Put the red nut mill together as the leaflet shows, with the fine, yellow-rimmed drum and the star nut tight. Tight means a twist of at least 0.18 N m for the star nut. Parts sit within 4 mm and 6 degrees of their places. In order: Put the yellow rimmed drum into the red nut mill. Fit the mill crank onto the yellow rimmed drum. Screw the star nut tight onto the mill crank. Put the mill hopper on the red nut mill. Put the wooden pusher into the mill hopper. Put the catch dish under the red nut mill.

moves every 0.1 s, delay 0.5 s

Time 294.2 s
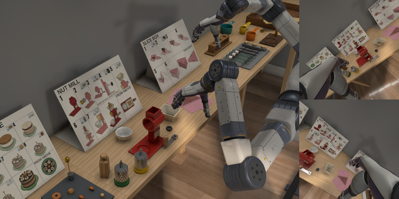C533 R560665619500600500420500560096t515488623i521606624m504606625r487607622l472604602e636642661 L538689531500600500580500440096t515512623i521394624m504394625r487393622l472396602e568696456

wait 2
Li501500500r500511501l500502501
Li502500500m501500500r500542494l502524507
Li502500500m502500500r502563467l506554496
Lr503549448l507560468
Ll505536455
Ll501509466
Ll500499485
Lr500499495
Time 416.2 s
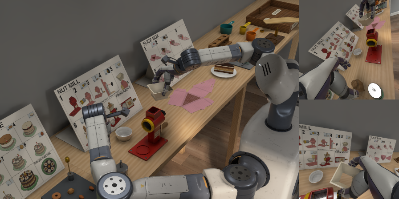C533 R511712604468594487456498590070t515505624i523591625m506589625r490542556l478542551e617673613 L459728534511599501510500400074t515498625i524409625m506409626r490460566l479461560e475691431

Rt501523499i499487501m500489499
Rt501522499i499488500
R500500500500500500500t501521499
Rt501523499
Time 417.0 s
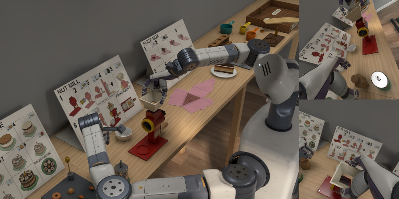C533 R504712585479594473420500560070t515505624i524591625m506589625r490543556l478542551e612674613 L455738535500600500493500400074t515498625i524409625m506409626r490460566l479461560e475695433

R501509500500501499500t502531496i499483500m499485498 L500517500t500496500i500505500m500505500
R501513500t502532496i499482500m500484498 L500525500t500496500i500503500
R500515499t502530497m500485498 L500528500t500496500e501509499
R500514499t501528497i499483500 L500525500t500493500i500504500m500504499r500499499l500500499
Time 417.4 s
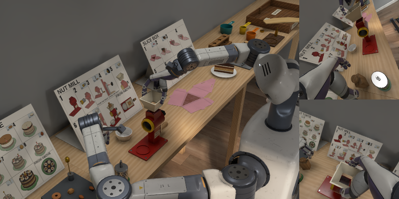C533 R505712585479594473420500560070t515505624i524591625m506589625r490543556l478542551e613674613 L455738535500600500493500400074t515498625i524409625m506409626r490460566l479461560e475695433

R500510500t501527497i499484500m500486498 L500518500t500499500i500501500m500501500r500499500l501500500
R501507500t501526498i499485500 L500512499
R500504500m500487498 L500506500
Rt501525498i499486500 L500503500i500499500
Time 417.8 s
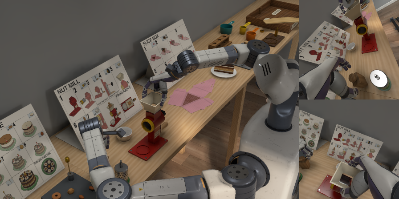C533 R505715585480594473420500560069t515506624i524591625m506589625r490543556l478542551e612675613 L455744535500600500493500400064t515493625i524415625m506415626r490460566l479461560e475698433

Rt501524498m500488499
Ri499487500
Rt501523499
Rt501522499i499488500m499489499
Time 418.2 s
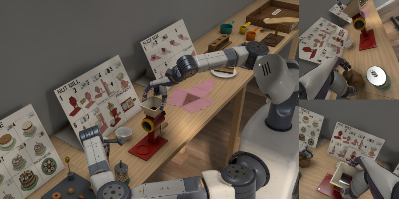C533 R505719585480594473420500560069t515506624i524591625m506589625r490543556l478542551e612677614 L455752534500600500493500400058t515490625i524417625m506416626r490459566l479461560e475701433

Rt501521499
Rm500490499
L499500500
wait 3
Rt500510500i500494501m500495500 Lt500489500i500512500m500512500
Rt501500500i500500501m500499500
Rt500498500i500502500m500502500 Lt500489500i500512500m500512500
R500501500t500496500i500504500m500504500 Lt500496500
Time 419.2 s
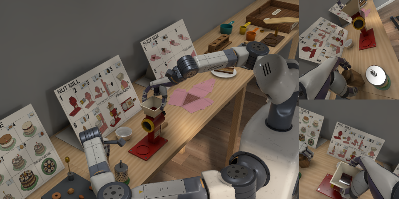C533 R505720585479594473420500560069t515505624i524591625m506589625r490543556l478542551e612678614 L455753534500600500493500400060t515491625i524416625m506416626r490459566l479461560e475701433

R500492500500500500500t500490500i500510499m500511500r500499502l500499501 Lt500496499i500503500m500504499
R501481501t500485499i500513499m500515500r500500504l501497503 Lt501480495i499508498m500509496r500500498l500500498
R509471508502500499500t500489499i500508499m500511500r500499504l501498505 Lt503467490i498515496m500515494r500500497l500500497
R520467517503500498500l500499503e520486500 Lt503467489i498515495m500516493r500500497
R534471530504500498500r500497504l500500502e536491502 Li498517495m499518493r500500497l501500497
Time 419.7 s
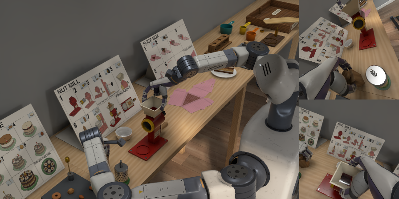C533 R505720585480594473420500560073t515503624i524593625m506590625r490543556l478542551e612678614 L455753534500600500493500400039t515481625i524427626m506427626r490459566l479461560e475701433

R544481538504500497500t500501500r500498504l500500502e546500503 L501499500t502470491i498516496m499517495r500500497
R549491543504500496500r500499504e549507502 L501493500t502471492m499516495r500500497l501499498
R550495544504499496500l501500502e550511500 L500485501t502474493i499514497m500514496r500500497l500500498
R550498544504499496500r500500502l501500502e549512497 L502473503501502500500t501478494i499512497m500512496l500500498
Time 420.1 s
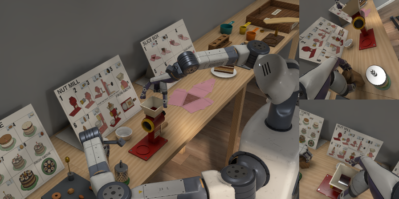C533 R506714586480594474420500561096t515489623i524606624m506604625r490542560l479539554e613675614 L455753534500600500493500400036t515479624i524429625m506429625r490460564l479461558e475702433

R548499541504500497500e544513495 L506463506500504500500t501482496i499509498m500510497r500499497l500500498
R539500534504500497500l500500501e532511495 L512453513500506500500t500485497i499508498m499509497l500499498
R528500525503500497500l500500501e521508496 L518447520500507500500t500486497i499507498m499508497
R514501513502500498500e512502497 L524447526500508500500r500499499l500499499
